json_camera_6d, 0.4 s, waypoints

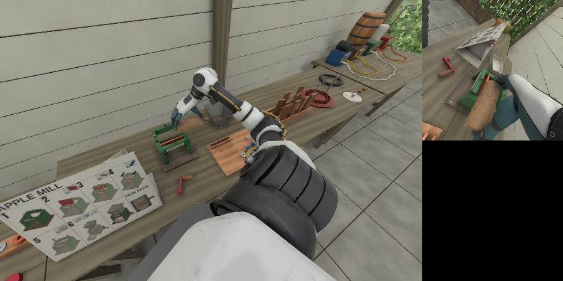R -110 -94 700, -4 54 84, -90 35 -27, 96, tips 15 -20 119, 21 114 120, 4 113 122, -12 109 121, -28 105 101. Base. Head -50 51. Camera 1495, 1 -62 -79
{"arm": {"position": [-0.110, -0.094, 0.700], "rotation": [0.441, 0.764, -0.471, -0.897, 0.353, -0.267], "gripper": 0.096, "thumb": [0.015, -0.020, 0.119], "index": [0.021, 0.114, 0.120], "middle": [0.004, 0.113, 0.122], "ring": [-0.012, 0.109, 0.121], "little": [-0.028, 0.105, 0.101]}, "base": [0.000, 0.000, 0.000], "head": [-0.880, 0.895]}

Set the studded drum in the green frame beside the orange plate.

{"arm": {"position": [-0.198, -0.079, 0.706], "rotation": [0.483, 0.806, -0.343, -0.868, 0.389, -0.309], "gripper": 0.096, "thumb": [0.015, 0.001, 0.125], "index": [0.019, 0.096, 0.125], "middle": [0.005, 0.100, 0.124], "ring": [-0.013, 0.109, 0.120], "little": [-0.028, 0.105, 0.101]}, "base": [0.000, 0.000, 0.000], "head": [-0.878, 0.894]}
